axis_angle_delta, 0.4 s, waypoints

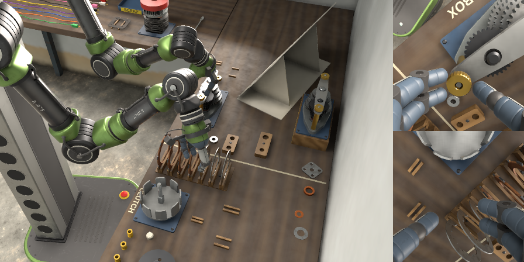R 532 -219 980, 0 0 -100, -58 81 0, 42, tips 0 -30 146, 12 29 146, -12 29 146. L 521 91 951, -5 -3 -100, 82 57 -6, 26, tips 0 24 145, 12 -20 146, -12 -19 146. Base. Camera 609 -948 1863, -7 69 -72, 100 9 -1

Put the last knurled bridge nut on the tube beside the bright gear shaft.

right position: 0.0 0.0 0.0; gripper: 4.2; thumb: 0.0 0.0 0.0; index: 0.0 0.0 0.0; middle: 0.0 0.1 0.0
left position: 0.3 2.4 2.9; rotation: 0.22 -0.31 0.93 5.1; gripper: 3.8; thumb: 0.0 0.4 0.1; index: 0.0 -0.7 0.0; middle: 0.0 -0.8 0.0
base: 0.0 0.0 0.0
